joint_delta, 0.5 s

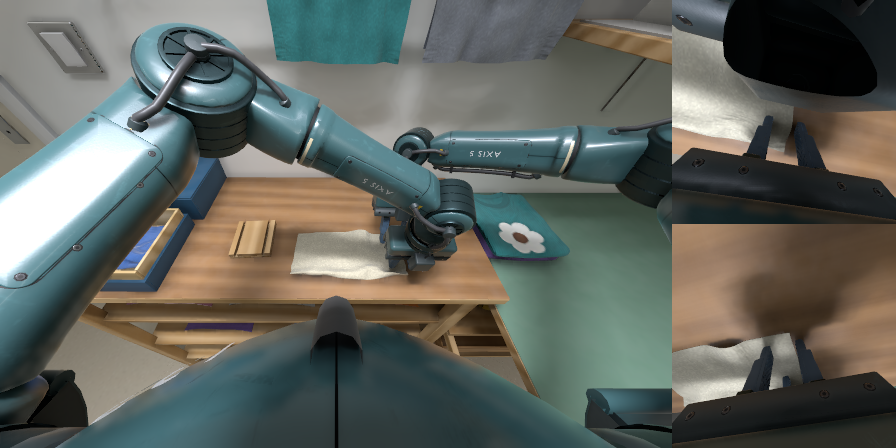R joints 94 34 -106 95 -76 80 58, 435 -131 15, -21 4 -98, -1 -100 -4, 32. L joints 107 -17 -115 87 -83 66 -79, 367 -141 15, 21 4 -98, 0 -100 -4, 31. Torso joints 320. Base. Head 0 48. Camera 107 0 426, 67 0 -74, 0 -100 0

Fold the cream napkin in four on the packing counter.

R493496503494504494497490 L499500496502501504498492 B500500500
